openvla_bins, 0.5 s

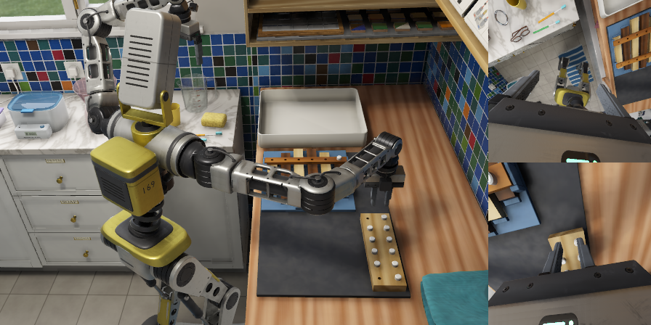R 409 117 1538, 5 80 60, 100 0 -8, 28. L -188 -341 1641, 6 80 60, 78 34 -52, 110. Base. Camera 1132, -6 -80 -60

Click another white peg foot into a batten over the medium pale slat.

137 147 125 128 128 128 65 128 128 128 128 128 128 255 128 128 128
